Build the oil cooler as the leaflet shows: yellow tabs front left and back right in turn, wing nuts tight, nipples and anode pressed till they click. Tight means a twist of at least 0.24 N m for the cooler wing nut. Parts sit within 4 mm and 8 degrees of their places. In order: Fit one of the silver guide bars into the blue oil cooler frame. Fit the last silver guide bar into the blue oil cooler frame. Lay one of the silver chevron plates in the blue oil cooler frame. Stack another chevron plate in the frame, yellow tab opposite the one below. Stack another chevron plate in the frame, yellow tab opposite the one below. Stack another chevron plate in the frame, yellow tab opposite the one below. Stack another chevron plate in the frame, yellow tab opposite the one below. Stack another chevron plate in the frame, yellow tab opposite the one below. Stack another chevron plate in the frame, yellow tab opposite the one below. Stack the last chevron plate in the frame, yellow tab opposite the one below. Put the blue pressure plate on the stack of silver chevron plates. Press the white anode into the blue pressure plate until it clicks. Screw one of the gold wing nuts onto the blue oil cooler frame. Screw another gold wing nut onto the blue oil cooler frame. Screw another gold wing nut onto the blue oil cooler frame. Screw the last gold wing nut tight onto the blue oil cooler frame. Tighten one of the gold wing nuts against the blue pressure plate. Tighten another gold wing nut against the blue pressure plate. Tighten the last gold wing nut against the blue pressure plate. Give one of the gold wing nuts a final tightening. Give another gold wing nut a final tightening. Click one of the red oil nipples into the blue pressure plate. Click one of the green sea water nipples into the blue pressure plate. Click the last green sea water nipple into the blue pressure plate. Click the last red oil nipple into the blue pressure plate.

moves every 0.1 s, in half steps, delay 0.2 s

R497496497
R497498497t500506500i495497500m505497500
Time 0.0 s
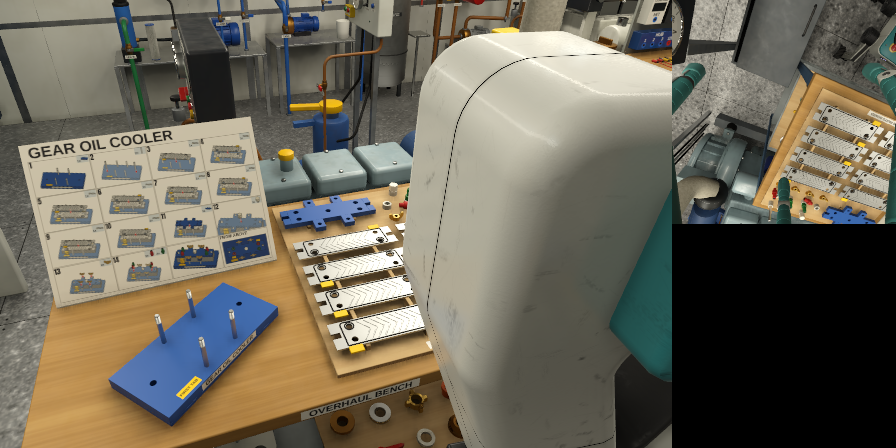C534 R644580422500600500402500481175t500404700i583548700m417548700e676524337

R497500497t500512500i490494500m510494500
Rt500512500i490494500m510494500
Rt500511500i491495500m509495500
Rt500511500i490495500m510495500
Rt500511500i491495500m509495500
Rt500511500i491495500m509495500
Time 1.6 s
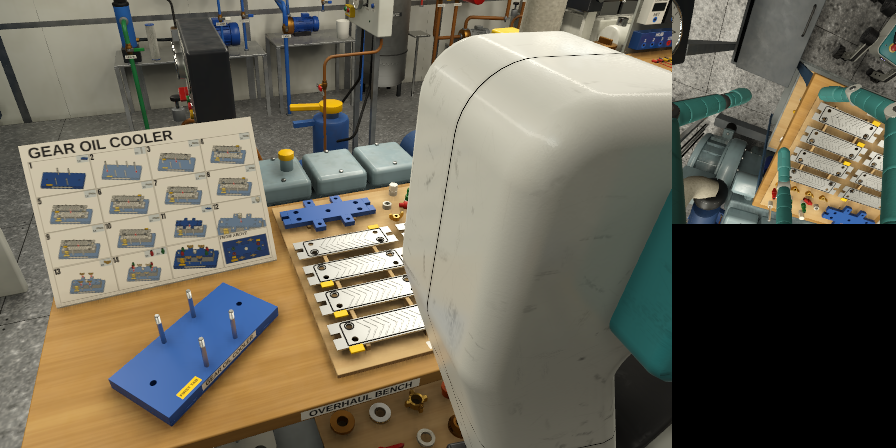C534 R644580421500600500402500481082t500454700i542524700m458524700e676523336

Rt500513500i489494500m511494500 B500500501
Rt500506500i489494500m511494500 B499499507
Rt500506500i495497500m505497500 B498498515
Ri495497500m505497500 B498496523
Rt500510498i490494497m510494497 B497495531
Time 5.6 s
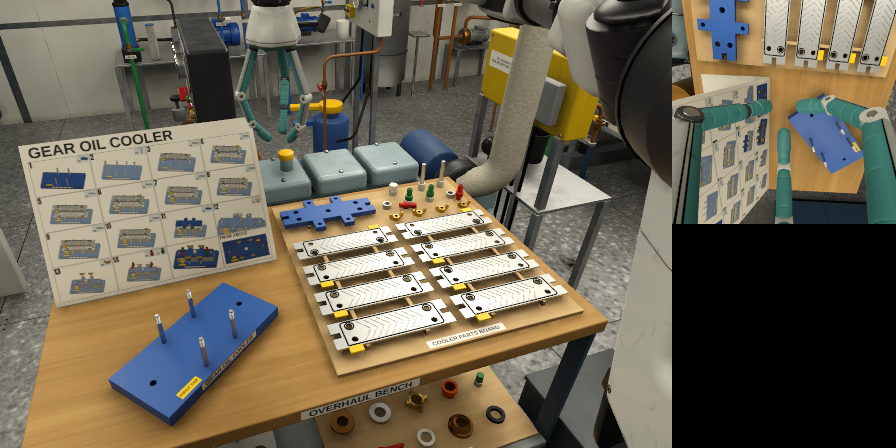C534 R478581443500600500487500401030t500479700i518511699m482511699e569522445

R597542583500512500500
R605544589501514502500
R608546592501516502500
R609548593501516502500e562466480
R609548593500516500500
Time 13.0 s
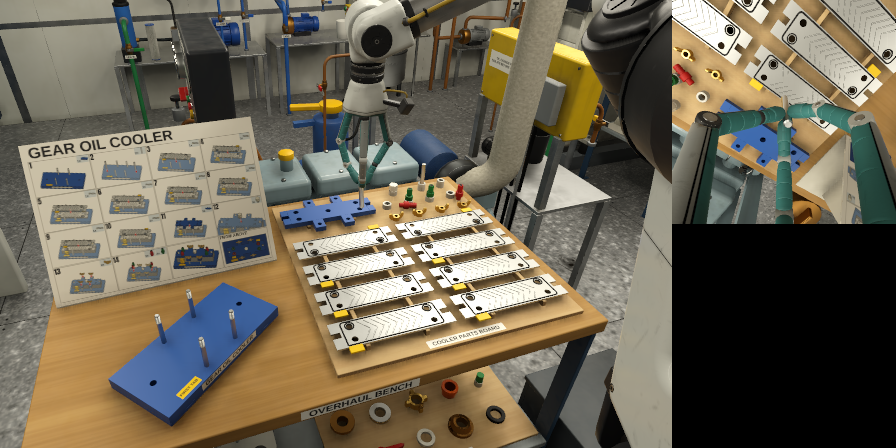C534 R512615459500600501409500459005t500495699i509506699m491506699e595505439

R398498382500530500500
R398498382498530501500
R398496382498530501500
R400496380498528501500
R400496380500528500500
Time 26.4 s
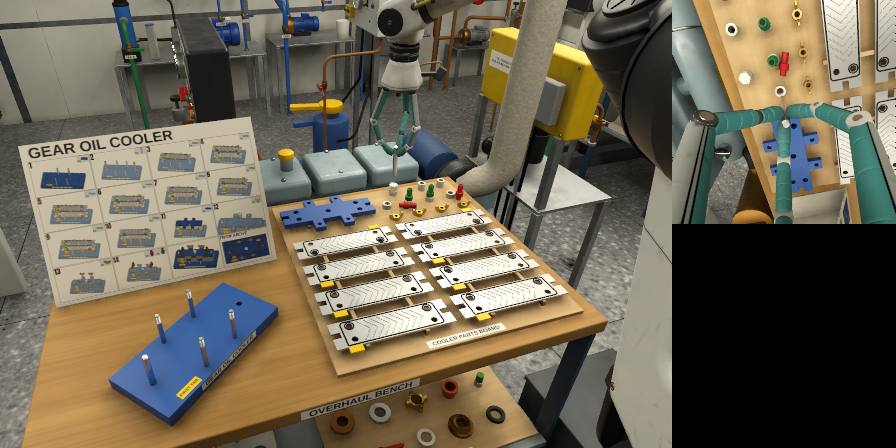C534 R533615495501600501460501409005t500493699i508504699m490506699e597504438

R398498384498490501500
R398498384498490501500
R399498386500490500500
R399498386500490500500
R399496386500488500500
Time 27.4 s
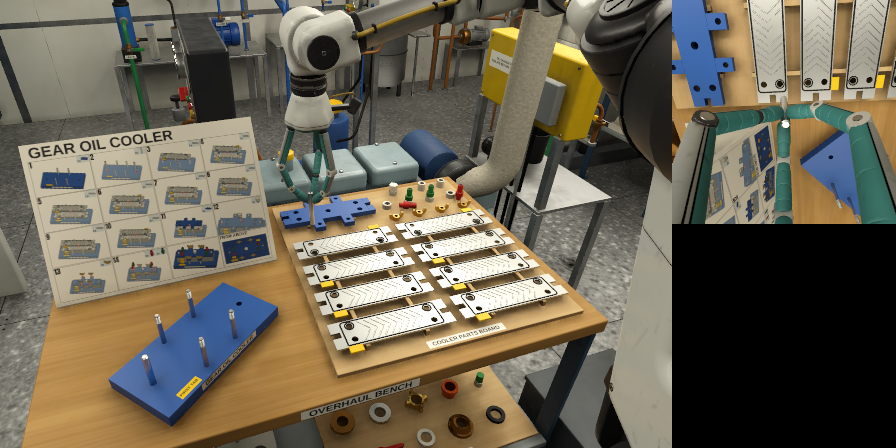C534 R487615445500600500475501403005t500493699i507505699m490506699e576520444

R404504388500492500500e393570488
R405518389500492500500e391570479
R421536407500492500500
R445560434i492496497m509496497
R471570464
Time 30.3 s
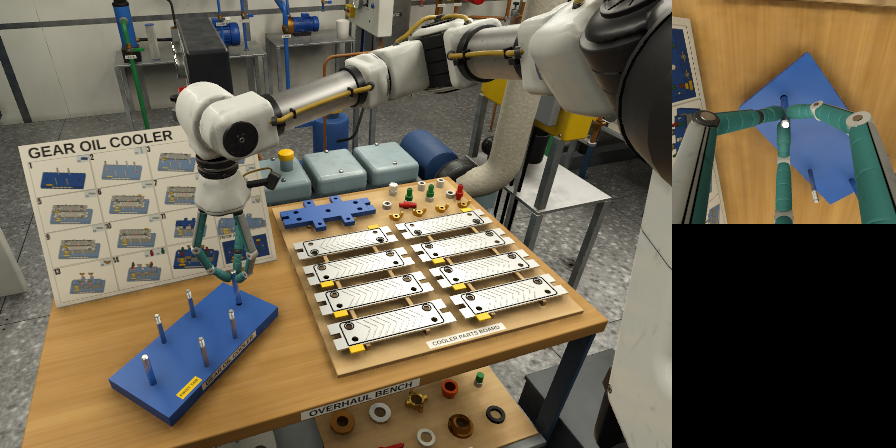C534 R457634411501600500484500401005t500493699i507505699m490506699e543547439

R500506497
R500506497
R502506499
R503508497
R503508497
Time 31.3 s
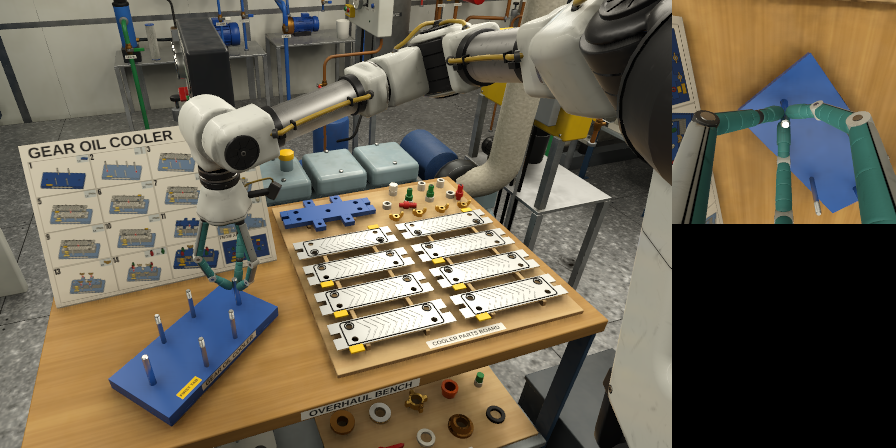C534 R457638411501600500484500401005t500493699i507505699m490506699e543549438

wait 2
Rt500502499i495498498m505498498
R502494496t500501500i500500501m500500501
R502480496t500499500i501501500m499501500
R504464499t500499500i501501500m498501500
R522452507500496500500t500498499i502501499m498501499
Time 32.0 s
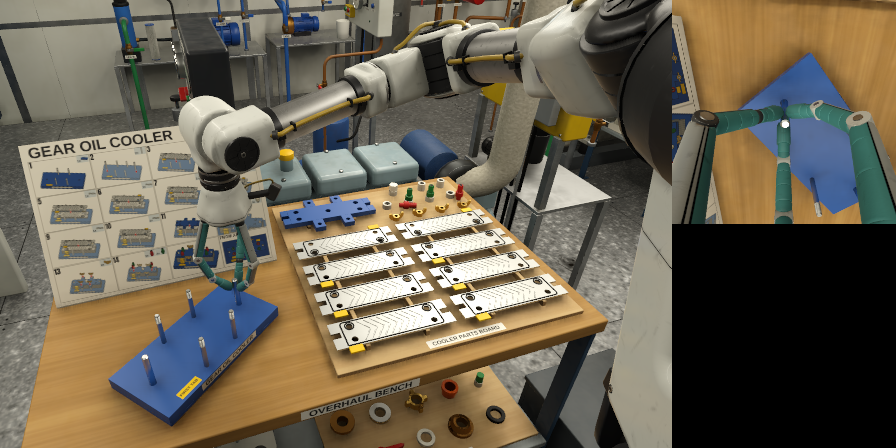C534 R457638411501600500484501401006t500493699i508505699m489506699e543549438

R548450519500490500500t500497500i502501500m498501500
R583462534500482500500t500490500i507504500m493504500
R609478545498476501500t500485500i511507500m488507500
R626490552498472501500t500482500i515509500m485509500
R633496554500470500500t500482500i516509500m484510500
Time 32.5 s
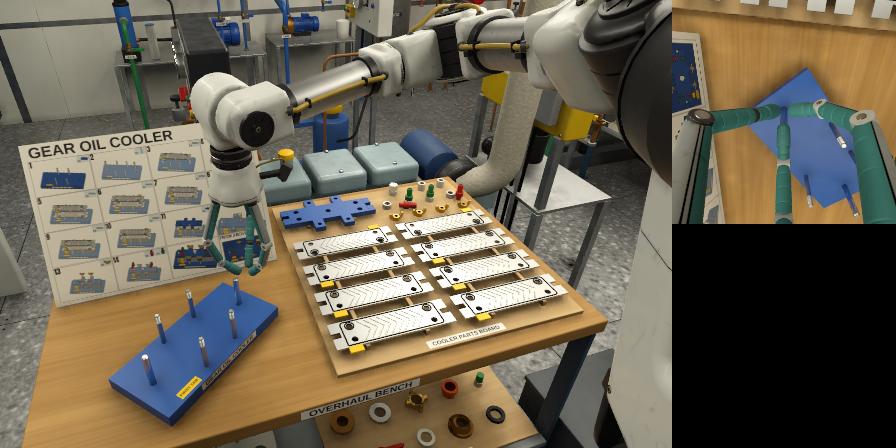C534 R464630414500600501490501401016t500487699i512507699m485508699e551542441

R633496554500468500500t500483500i516509500m485509500
R633498554499468498500t500483500i515508500m485509500
R630504554499468498500t500487500i512507500m489506500e596402488
R623514549499470498500i507504500m495503500
R599530540500476500500m500500501
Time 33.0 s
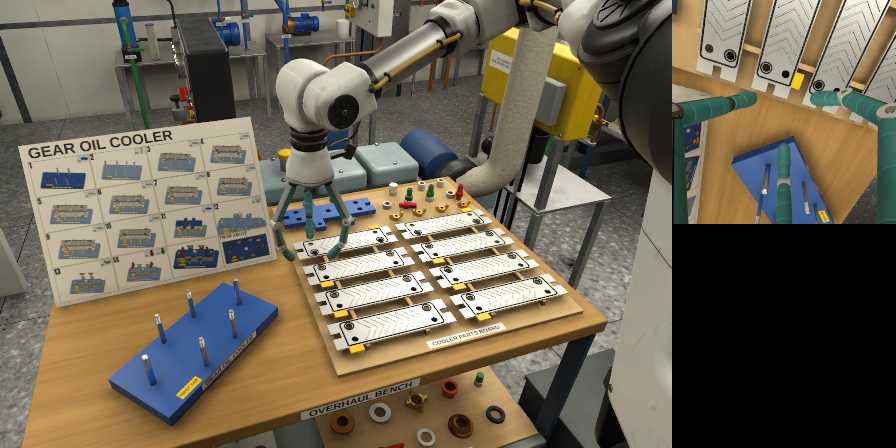C534 R493629427500600500513500401073t500458699i536521699m461522699e576521444

R575546530500482500500
R543550515
R518546505
R504528499500498500500
hold
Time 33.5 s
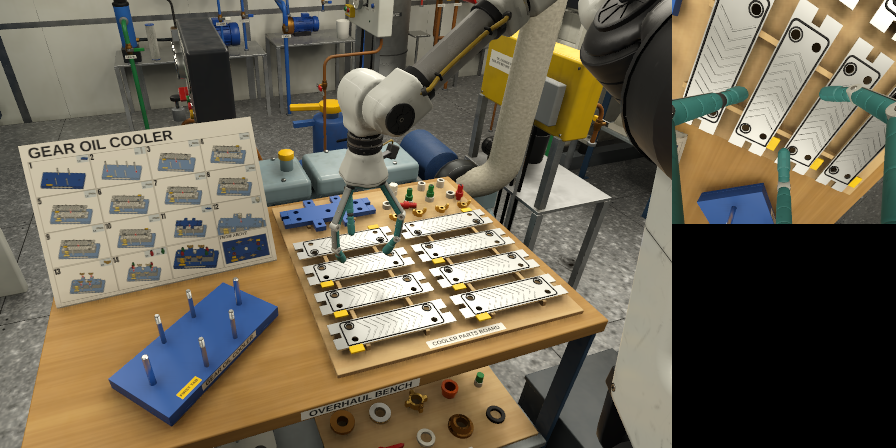C534 R513637436500600500530500405086t500450699i543525699m457525700e587509442

hold
hold
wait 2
R500498497
hold
R500498497
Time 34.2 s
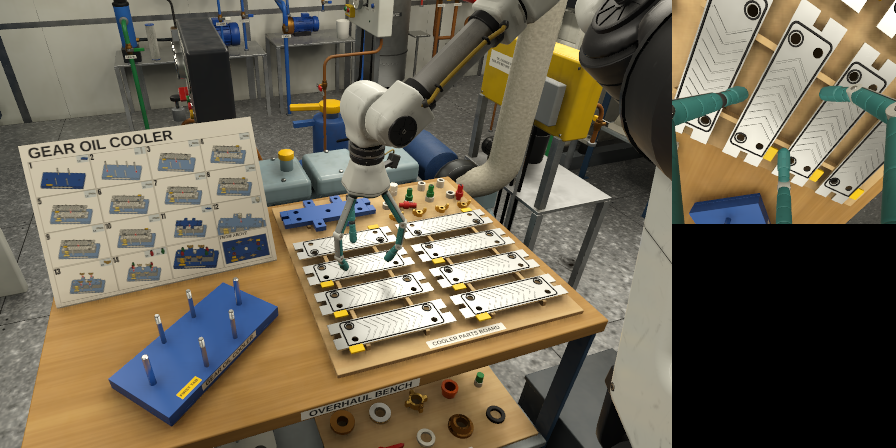C534 R514641436500600499531500405086t500450699i543525699m457525700e586510442

hold
R500498497
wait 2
R500516497
R500534497
R500548497
R502546499
R503532497
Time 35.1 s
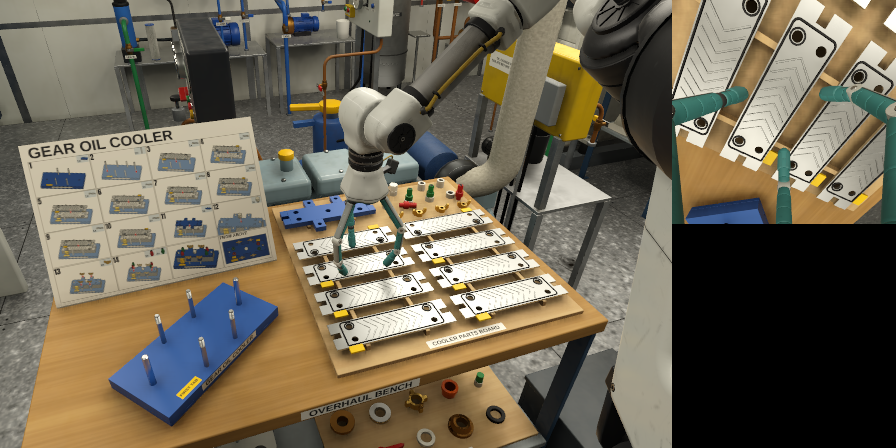C534 R513644436500600499531499405086t500450699i543525699m457525700e584512443

R503514497503500500500
hold
hold
hold
Rt500503500i498499500m502499499
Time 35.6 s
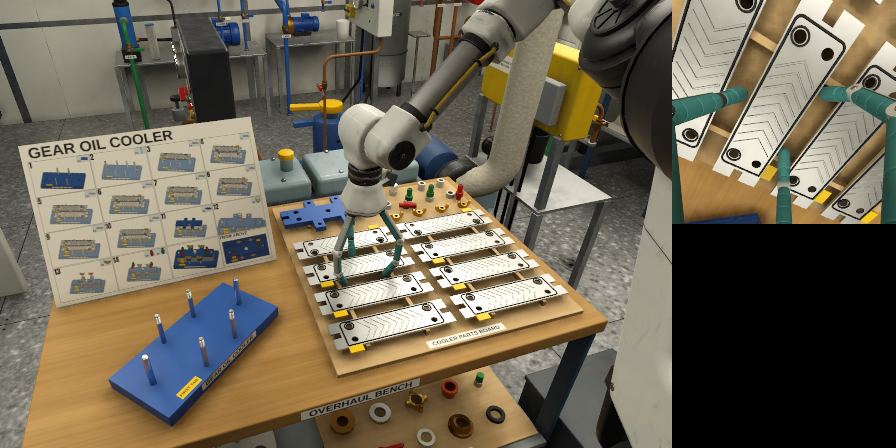C534 R513650436500600500531500405086t500450699i543525699m457525700e582516444

Rt500505500i496497500m504498499
Rt500505500m504498500
Rt500505500i496498500m504498500
Rt500499500i496498500m504497500
Rt500499500i496497500m500499500
Ri496497500m499500500
Ri496497500
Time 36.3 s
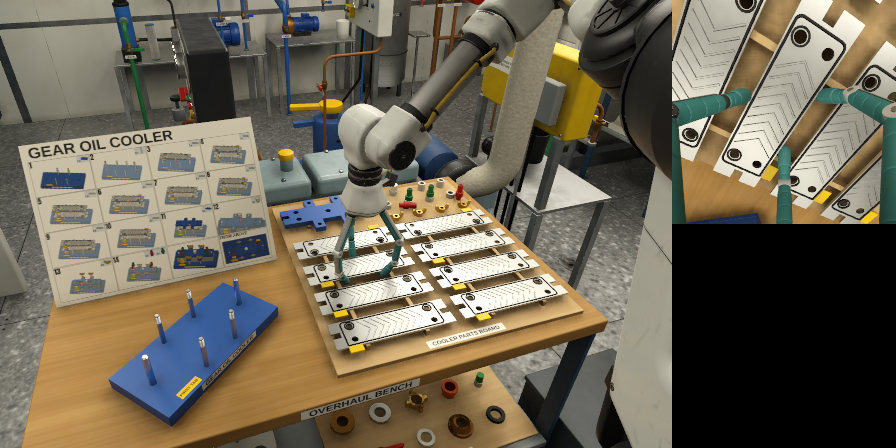C534 R513650436500600500531500405077t500454699i538523700m462523699e582516444

Ri496497500
Rt500502500i498498500m502498500
Rt500507499i494496498m508495499
Rt500510499i491493498m512493498
R502494499m509494499
R500478497t500512499i492492499m506494499
R500456497500498500500t500511499i494492499m502494500
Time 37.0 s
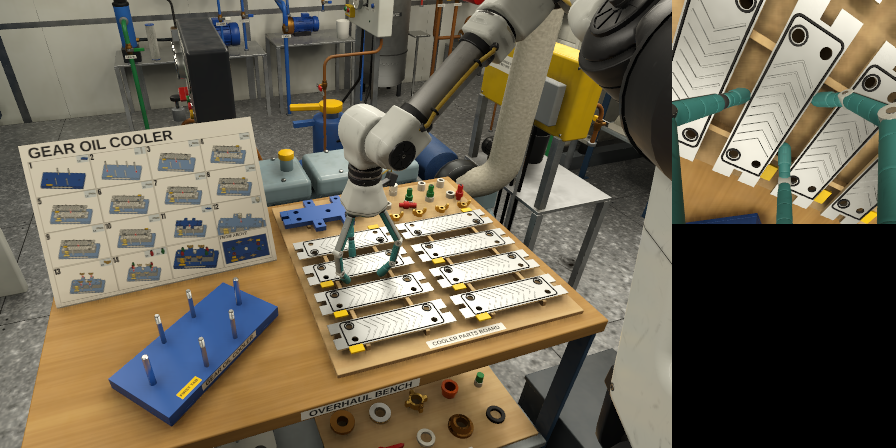C534 R513650436500600500531500405070t500454699i532521699m467521699e582516444

R495430491500492500500i495491499
R483412483500486500500t500510499m502493499
R452412460500478500500
R423426440500472500500i496490499
R396454421499466498500
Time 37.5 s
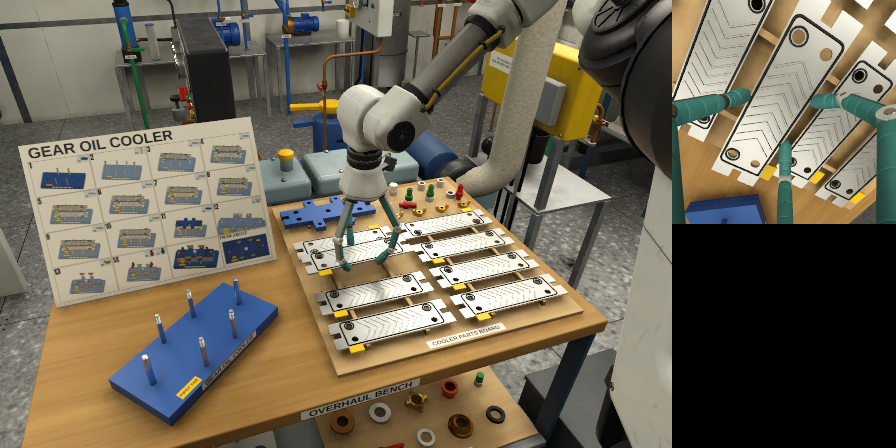C534 R512640435500600500535500406068t500454699i530520699m468520699e585511443

R384478413499464498500
R378492410500462500500i497490498m501493499
R377496409500460500500
R378498407500460500500
R378498407500462500500e378594477
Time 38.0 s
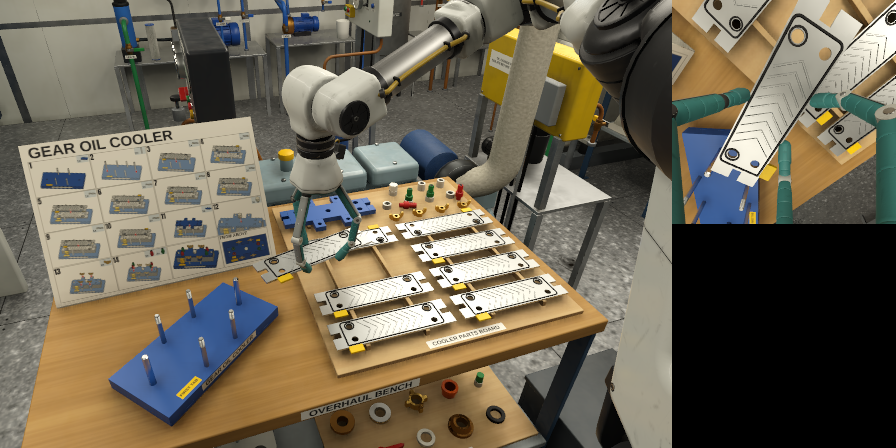C534 R490630419500600500557500418068t500453699i531519699m468520699e572525445

R380498409501464502500
R384496410501466502500
R396498418501470502500
R409498431500476503500
R432500448500484503500
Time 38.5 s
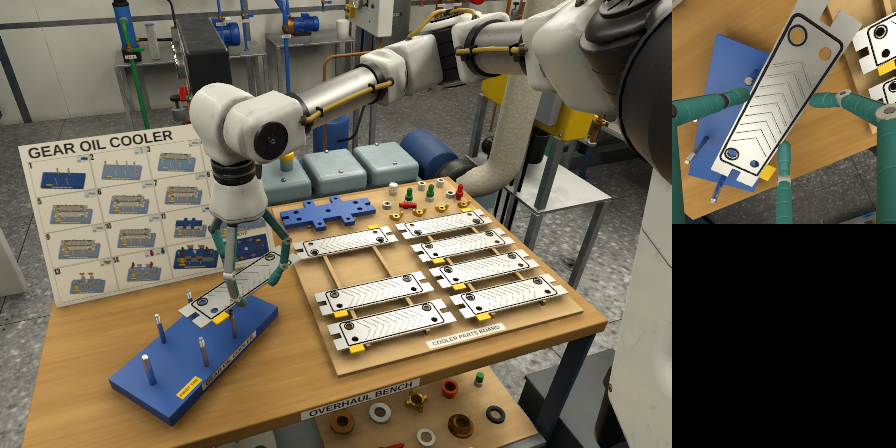C534 R465631401501600500577499436068t500453699i531519699m468519699e544547439

R454502463500490503500
R476502479501494502500
hold
hold
hold
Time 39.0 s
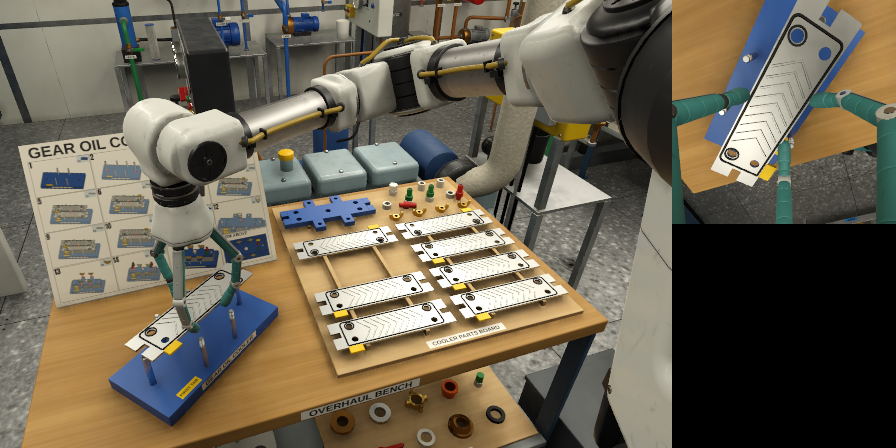C534 R448631388500600499586500449068t500453699i531519699m468519699e528554431

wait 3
R503496497
hold
hold
R505502496
R505508496
R505516496i497491499m500493500
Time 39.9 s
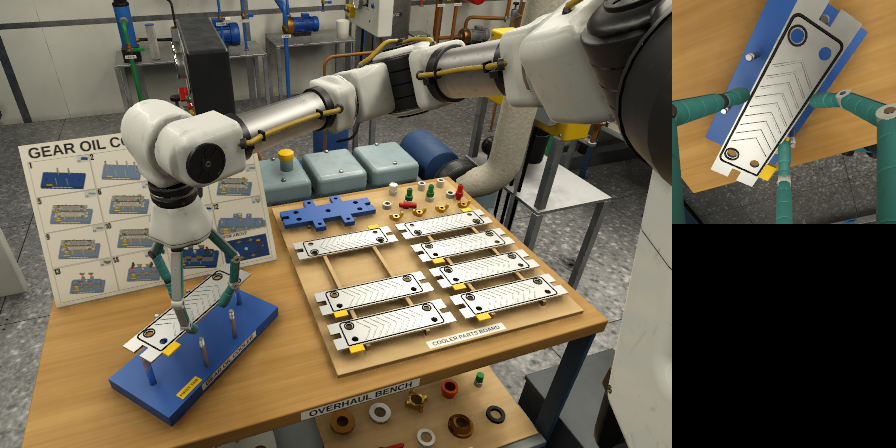C534 R447631388500600500586500449068t500453699i531519699m468519699e528554431

R502520496
R502530496
R500540497
R502550499
R502552499500500500500
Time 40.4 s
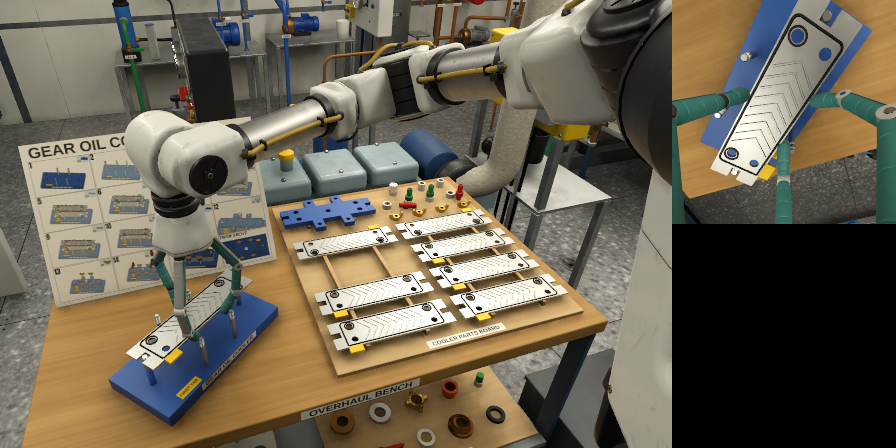C534 R447635388500600500586500449068t500453699i531519699m467519699e528556430

R503546497
R503538497
R502522496
hold
hold
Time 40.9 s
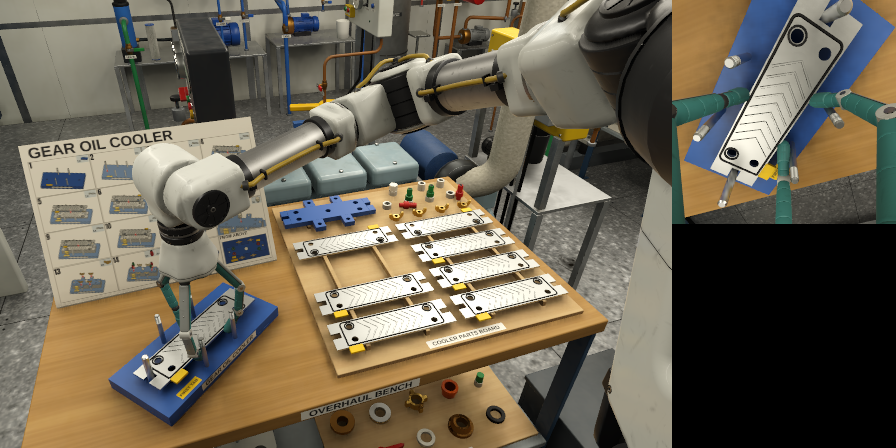C534 R447646388500600500586500449068t500453699i531519699m467519699e528560428

hold
Rt500506500i498496500m500497500
R502494499t500501500i500500501m501500500
R502478499t500499500i501500500m499501500
R502456499t500499500i502501500m498501500
R503424497t500498500i502501499m497501500
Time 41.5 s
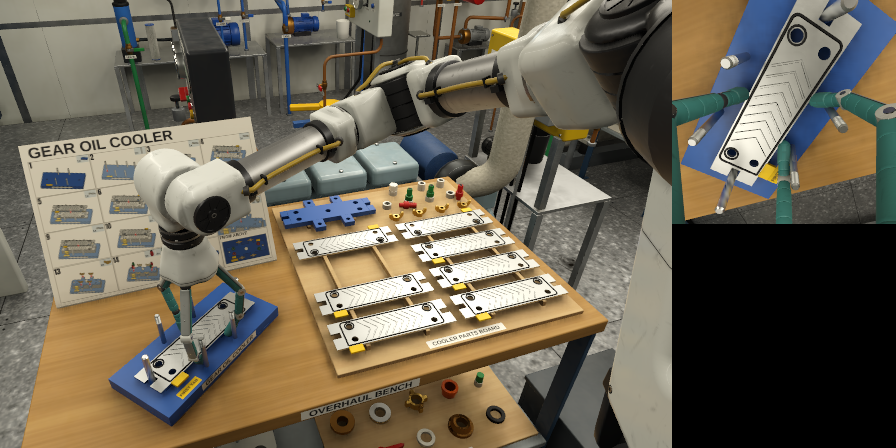C534 R447648387500600500586500449070t500451699i532519700m467519699e528561428

R508404503500502500500t500498500i503501500m497501500
R535414533500510500500t500496500i508504500m492504500
R566438572500518500500t500499500i509505500m492505500
R594468601500528497500t500501500
R603484614499532498500t500503500
